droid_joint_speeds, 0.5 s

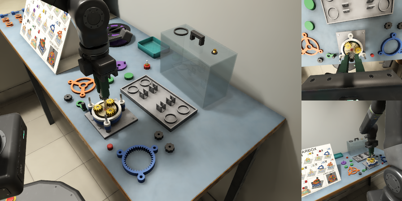R joints -10 22 106 0 52 -11, 436 1 120, 0 0 -100, 36 -93 0, 16. Torso joints 458. Base. Camera 407 -542 567, 22 70 -68, 95 -31 -1

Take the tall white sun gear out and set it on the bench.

[0.23, 0.22, -0.36, 0.00, 0.14, -0.23, 1.00, 0.000, 0.000, 0.000, 0.000]
